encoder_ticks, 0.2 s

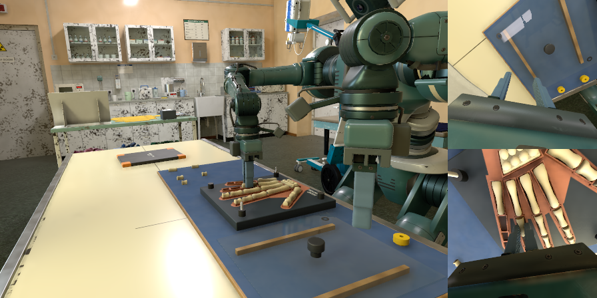R joints 90 19 -104 93 89 -76 84, 449 -35 778, 1 0 -100, 16 99 0, 10. L joints 95 63 -95 89 -88 89 -21, 488 384 869, 0 0 -100, -72 -69 0, 46. Torso joints 290. Base. Camera 783 657 1034, -35 -91 -21, -93 37 -4
3070,2259,863,3102,3058,1186,3002,10,3128,2765,971,3057,1051,3066,1815,46,290,0,0,2048

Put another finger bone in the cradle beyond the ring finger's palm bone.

3070,2259,863,3102,3058,1186,3002,25,3128,2765,971,3057,1051,3066,1815,46,290,0,0,2048
